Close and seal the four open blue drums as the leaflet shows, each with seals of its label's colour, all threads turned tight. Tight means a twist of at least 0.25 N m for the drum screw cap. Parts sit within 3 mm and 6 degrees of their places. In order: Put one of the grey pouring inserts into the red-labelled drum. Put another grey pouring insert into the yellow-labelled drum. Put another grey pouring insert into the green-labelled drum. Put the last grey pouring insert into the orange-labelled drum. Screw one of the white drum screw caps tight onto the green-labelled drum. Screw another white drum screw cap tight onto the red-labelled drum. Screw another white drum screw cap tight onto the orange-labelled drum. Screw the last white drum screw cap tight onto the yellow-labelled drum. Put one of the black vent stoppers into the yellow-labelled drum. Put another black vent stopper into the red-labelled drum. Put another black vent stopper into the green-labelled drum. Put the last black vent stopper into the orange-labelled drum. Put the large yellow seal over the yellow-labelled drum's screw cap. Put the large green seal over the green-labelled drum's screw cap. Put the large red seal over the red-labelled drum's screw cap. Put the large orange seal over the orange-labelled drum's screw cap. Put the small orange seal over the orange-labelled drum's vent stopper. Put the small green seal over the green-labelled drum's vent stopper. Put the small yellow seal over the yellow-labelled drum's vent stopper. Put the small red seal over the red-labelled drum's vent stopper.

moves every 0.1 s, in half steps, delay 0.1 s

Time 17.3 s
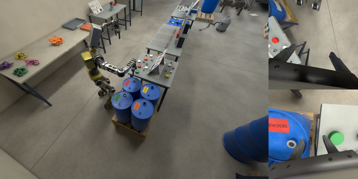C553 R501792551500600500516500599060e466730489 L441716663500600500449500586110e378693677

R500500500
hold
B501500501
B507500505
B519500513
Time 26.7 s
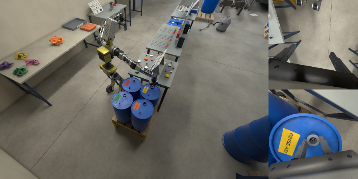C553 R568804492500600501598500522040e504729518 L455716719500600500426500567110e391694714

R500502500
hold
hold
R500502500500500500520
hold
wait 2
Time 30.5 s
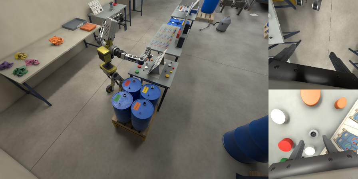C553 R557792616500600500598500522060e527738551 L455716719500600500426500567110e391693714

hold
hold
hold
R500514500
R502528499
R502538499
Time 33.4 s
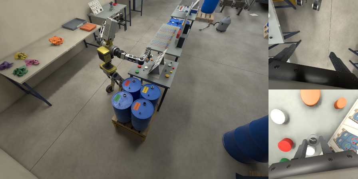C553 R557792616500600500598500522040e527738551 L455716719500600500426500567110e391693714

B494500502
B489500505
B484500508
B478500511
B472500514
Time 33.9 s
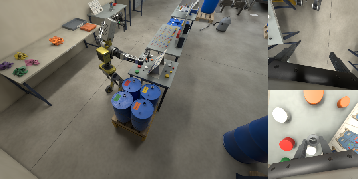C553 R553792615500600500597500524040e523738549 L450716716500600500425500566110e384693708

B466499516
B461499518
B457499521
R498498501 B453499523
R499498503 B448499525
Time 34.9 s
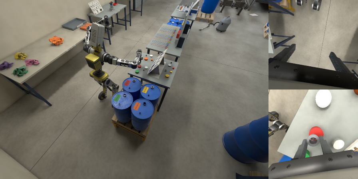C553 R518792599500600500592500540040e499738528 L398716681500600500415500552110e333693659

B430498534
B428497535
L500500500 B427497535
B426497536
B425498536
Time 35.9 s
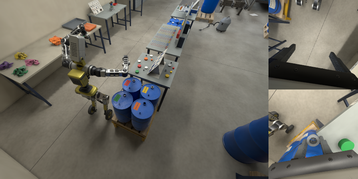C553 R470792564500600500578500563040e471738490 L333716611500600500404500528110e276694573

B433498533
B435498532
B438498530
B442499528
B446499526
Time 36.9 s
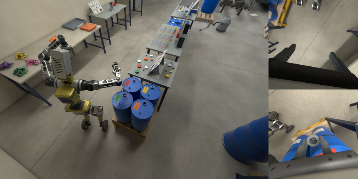C553 R441792529500600500564500577040e457738457 L298716547500600500400500508110e250693502

B474500512
L501502502 B480500510
B486500507
B491500504
hold
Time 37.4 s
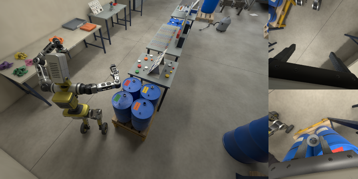C553 R437792522500600500561500579040e455738452 L293716535500600500400500504110e247693490

hold
hold
hold
hold
hold
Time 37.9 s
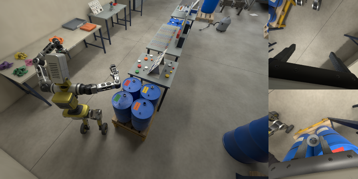C553 R437792521500600500561500580040e455738451 L292716534500600500400500504110e247694489

hold
R518500469
R536500438
R552500419
R555500412
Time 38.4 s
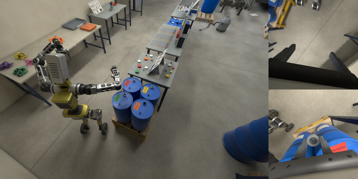C553 R443792510500600501561499580040e459735440 L293716534500600500400500504110e247694489

R556500407
R556498407
R558498405
R558500405
R557500408e483464415
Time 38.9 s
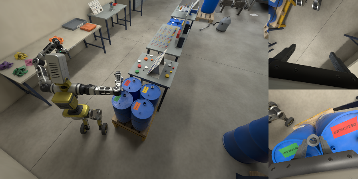C553 R457792487500600501560500580040e460726419 L293716534500600500400500504110e247694489

R557500408e478470419
R556500407
R556500409499502498500
R552500414
R546498427
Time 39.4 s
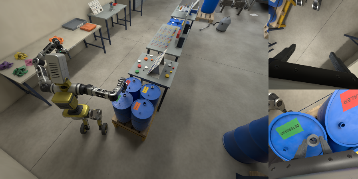C553 R472792463500600500561500579040e454717397 L293716534500600500400500504110e247693489

R527500457
R509500485
hold
hold
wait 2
R484508515
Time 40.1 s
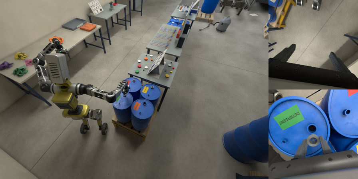C553 R477792455501600500561500579040e450714391 L293716534500600500400500504110e247694489

R471516526501500502500
R477524520
R488530508e508512512
R497530502e507512510
R500528500e504506507
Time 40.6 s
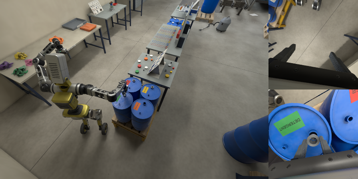C553 R472798459500600500561500579040e452716395 L293716534500600500400500504110e247694489

R500526500e504506507
R500524500
R500518500
R500514500
hold
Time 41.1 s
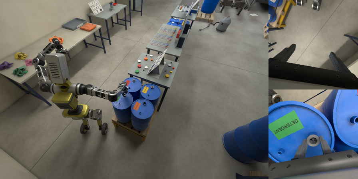C553 R472804458500600500561500579040e453717396 L293716534500600500400500504110e247693489

hold
hold
R500504500500500500520
hold
hold
hold
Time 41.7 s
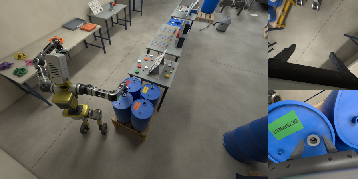C553 R472804459500600500561500579060e453717397 L293716534500600500400500504110e247694489

R500482500
R498452501
R478438500500482500500
R444446498500452500500
R419468495500432500500e484492472
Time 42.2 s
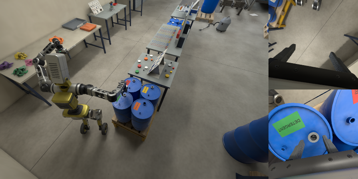C553 R469795459500600500553500585060e451715392 L293716534500600500400500504110e247694489

R405488492498426501500e489496479
R406498494498428501500e493496490
R411500495498436501500e497496492
R436500496501454502500
R470500498501478502500
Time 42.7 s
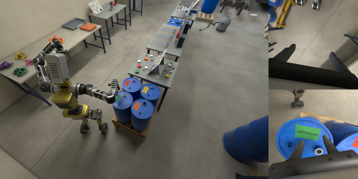C553 R445792457500600500492500600060e449714389 L292716534500600500400500504110e247693489

hold
hold
hold
hold
hold
B496500505
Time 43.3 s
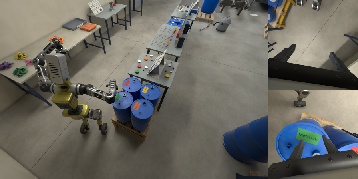C553 R443792457500600500487500599060e449714389 L293716534500600500400500504110e247693489

B489500514
B480500525
R499498498 L498498497 B472499534
B465498543
R500500500 B458498552
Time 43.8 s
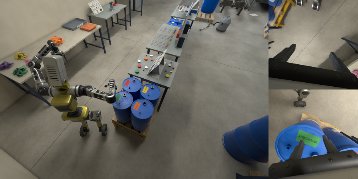C553 R438792457500600500477500597060e451714390 L281716519500600500400500494110e240694469

L498500497 B452498559
B447497566
R500500500 B442496571
B439496576
R500500500 L502498499 B436495579
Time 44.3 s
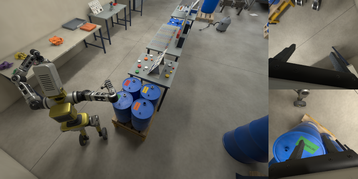C553 R427792454500600500454500589060e456714392 L259716473500600500405500469110e231694415

B435495581
B435495581
B436495580
B437495578
B439496575
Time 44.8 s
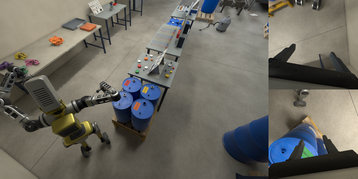C553 R415792446500600500429500571060e461714396 L248716415500600500418500442110e240694351

B443496571
B448497565
B454497558
B460498550
B467499542
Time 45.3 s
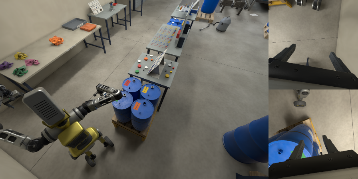C553 R408792439500600500416500554060e464714399 L252716372500600500433500426110e256694312

L500500504 B474500532
R500500500 B482500522
B490500512
R503502501 L499502503
hold
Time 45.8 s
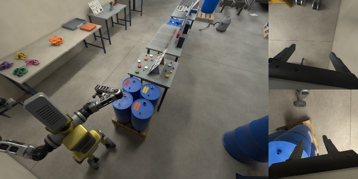C553 R406792435500600500411500546060e465714401 L257716355500600500440500420110e268694292

hold
hold
hold
B499500501
B494500504
B487500508
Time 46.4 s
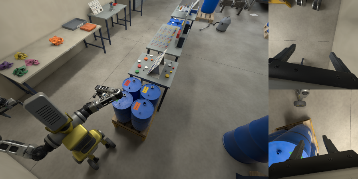C553 R406792435500600500411500546060e465714401 L257716355500600500440500420110e268694291

B479500512
B472500517
B466499521
B460499525
R500500500 B453499529
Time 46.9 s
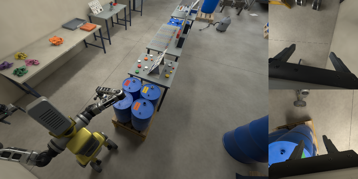C553 R411792428500600500408500540060e472714398 L267716338500600500446500416110e283694275

B448498532
B443498535
L502500499 B439498538
B435498540
B432497542
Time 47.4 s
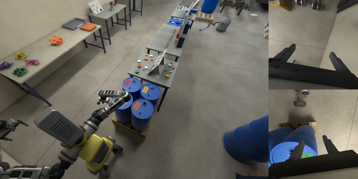C553 R422792414500600500404500527060e487714393 L292716305500600500457500410110e316694245

R500500500 B430497543
B429497544
B428497545
B427497545
L500498500 B428497545
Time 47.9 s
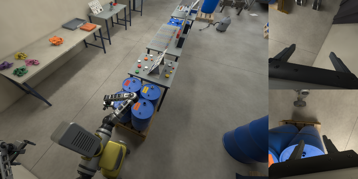C553 R436792401500600500401500512060e502714390 L324716274500600500471500404110e352694221

B430497544
B432497542
B434498540
B437498539
B442498536
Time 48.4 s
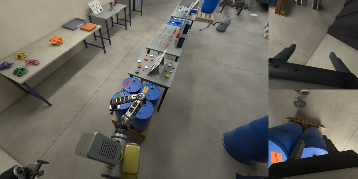C553 R455792389500600500400500495060e523714390 L367716244500600500488500401110e409694195

B447498533
B452499530
B458499526
R500500500 B464499522
L497502502 B471499518
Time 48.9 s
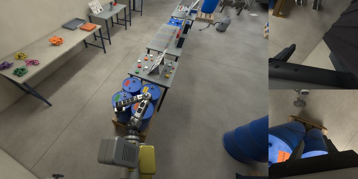C553 R468792383500600500401500484060e536714391 L396716230500600500499500400110e442694186

L498502504 B477500514
R500500500 B484500510
B492500506
hold
hold
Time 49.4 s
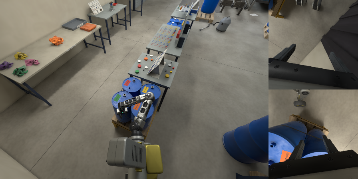C553 R472792382500600500402500481060e539714392 L404716227500600500502500400110e452694184

hold
hold
hold
B497500503
B492500508
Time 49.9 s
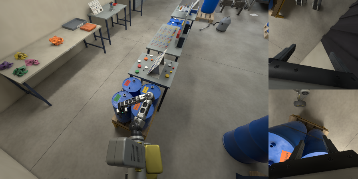C553 R471792382500600500402500481060e539714392 L404716227500600500503500400110e453694184

B485500514
B478500520
B472499526
R500500500 B467499531
L502500499 B462499536
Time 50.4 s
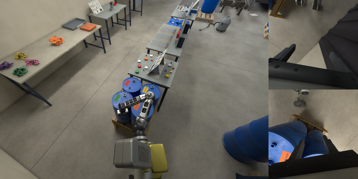C553 R475792378500600500404500473060e541714394 L421716218500600500511500401110e472694179

B457498542
B452498547
R500500500 L503498501 B447498550
B443497554
B439496558
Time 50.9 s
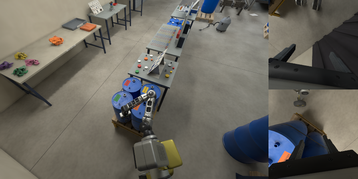C553 R483792371500600500410500456060e546714399 L459716204500600500528500404110e516694175

B436496561
B433496564
B431496567
R500500500 L500500500 B429496568
B427496569
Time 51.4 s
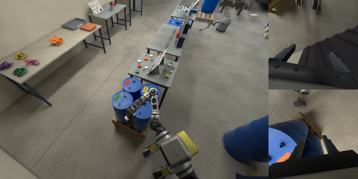C553 R496792364500600500423500436060e550714406 L513716196500600500550500414110e576694182

R500500500 B426495570
B426495571
B426495571
B427495570
B428495569
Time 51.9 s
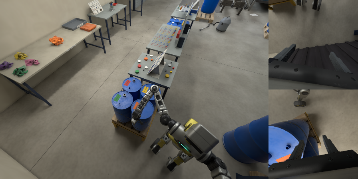C553 R512792361500600500443500418060e553714416 L573716203500600500571500430110e637694206

B430496567
B432496565
B435496562
B438497560
B441497556
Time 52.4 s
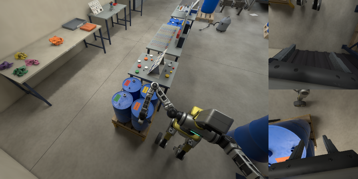C553 R525792362500600500462500407060e554714423 L619716221500600500585500447110e677694234

R500500500 B445497552
B450498548
B455498544
B460499539
L497500499 B465499533
